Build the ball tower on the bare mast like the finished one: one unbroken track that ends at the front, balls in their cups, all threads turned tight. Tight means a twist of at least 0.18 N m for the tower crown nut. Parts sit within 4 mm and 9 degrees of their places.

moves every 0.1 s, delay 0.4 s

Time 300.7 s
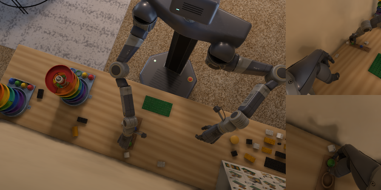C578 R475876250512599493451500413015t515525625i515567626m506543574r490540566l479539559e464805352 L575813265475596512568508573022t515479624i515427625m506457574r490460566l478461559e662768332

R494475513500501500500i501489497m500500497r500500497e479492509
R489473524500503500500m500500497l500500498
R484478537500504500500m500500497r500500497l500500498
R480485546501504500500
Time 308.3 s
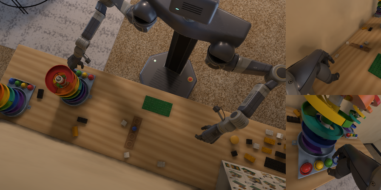C578 R389864371507599488415499448023t515520624i515573625m507543574r490540566l478539559e446792457 L575813266475596512568508573022t515479624i515427625m506457574r490460566l478461559e662768332

R546500472500491499500
R544500468500491499500
R541500466500491500500
R540500465500491500500e487520474
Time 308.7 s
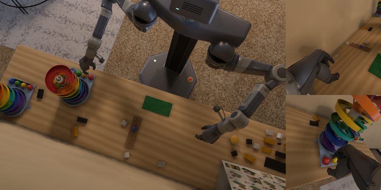C578 R413861367508599489422500437023t515520624i515573625m507543574r490540566l478539559e451790462 L575813266475596512568508573022t515479624i515427625m506457574r490460566l478461559e662769332

R539500463500491500500e485519469
R537500462499492500500e485519464
R536500461499492500500e488521460
R535500460500491500500e492525456
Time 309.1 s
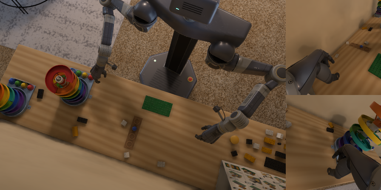C578 R432861352510599491431500427023t515520624i515573625m507543574r490540566l478539559e448798456 L575813266475596512568508573022t515479624i515427625m506457574r490460566l478461559e662768332

R534500459500491500500e493521453
R533499458500492500500e493514450
R531499457500492500500e494509448
R529500455499491500500e496505447
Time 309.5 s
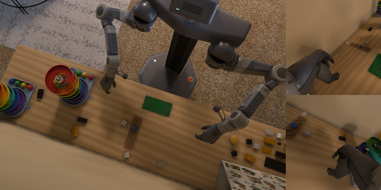C578 R448861334511599492442500419023t515520624i515573625m507543574r490540566l478539559e441807440 L575813266475596512568508573022t515479624i515427625m506457574r490460566l478461559e662769332

R527500454499491500500e498501447
R525499453499491500500e501497447
R523499452499492500500e504494448
R520499452499492500500e507491450
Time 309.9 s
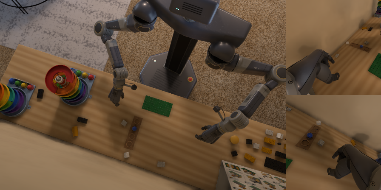C578 R462862315512599494453500412023t515520624i515573625m507543574r490540566l478539559e438814418 L575813266475596512568508573022t515479624i515427625m506457574r490460566l478461559e662768332

R519499453499492500500e509489453
R515499460499493500500
R511499471499495500500
R506498483499497500500
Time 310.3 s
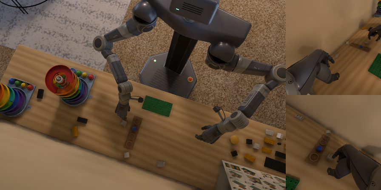C578 R473862293513599496465500406023t515520624i515573625m507543574r490540566l478539559e438812394 L575813266475596512568508573022t515479624i515427625m506457574r490460566l478461559e662768332

R502498492
R500499498
R499500500
hold
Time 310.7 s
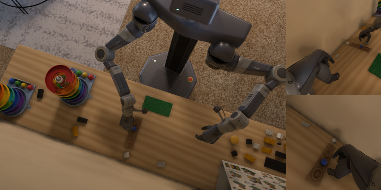C578 R479862278513599497473501404023t515520624i515573625m507543574r490540566l478539559e443808376 L575813265475596512568508573022t515479624i515427625m506457574r490460566l478461559e662768332

hold
hold
hold
hold
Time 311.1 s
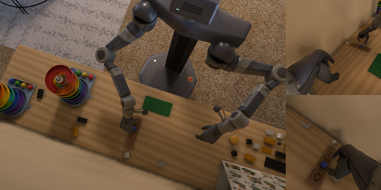C578 R480862276513599497474500403023t515520624i515573625m507543574r490540566l478539559e444808374 L575813266475596512568508573022t515479624i515427625m506457574r490460566l478461559e662768332

R499499502
R498499502
R499500502
hold
R500499501500499500500
R500501501t500496500i500504500
R504512499
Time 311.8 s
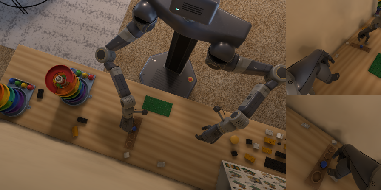C578 R480862276513599497474500403023t515520624i515573625m507543574r490540566l478539559e444808374 L575813265475596512568508573022t515479624i515427625m506457574r490460566l478461559e662769332

R509524498
R509526498e510509495
R506522499e508507496
R502517500e506506499
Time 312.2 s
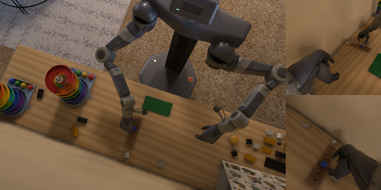C578 R480863276513599497475500403025t515519624i515575625m507543574r490540566l478539559e444808374 L575813266475596512568508573022t515479624i515427625m506457574r490460566l478461559e662769332

R500513501e504505500
R499507502e502502500
R500502502
hold
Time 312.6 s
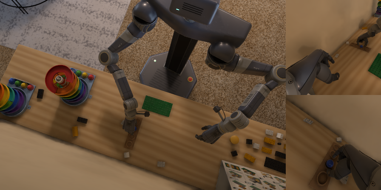C578 R483874275513599497475500403028t515517624i515577625m507543574r490540566l478539559e448812372 L575813265475596512568508573022t515479624i515427625m506457574r490460566l478461559e662768332

hold
hold
hold
R500498500
hold
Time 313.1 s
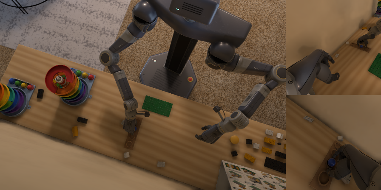C578 R483876275513599497475500403028t515517624i515577625m507543574r490540566l478539559e449813373 L575813265475596512568508573022t515479624i515427625m506457574r490460566l478461559e662768332

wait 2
Rt500506500i500495500
hold
Rt500506500i500495500
Rt500504500i500495500
Rt500504500i500495500
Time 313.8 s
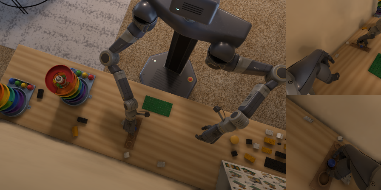C578 R483876274513599497475500403028t515517624i515577625m507543574r490540566l478539559e449813372 L575813265475596512568508573022t515479624i515427625m506457574r490460566l478461559e662768332

Rt500504500i500495500
Rt500504500i500494500
Rt500499500i500499500
Rt500504499i500495499m500500499
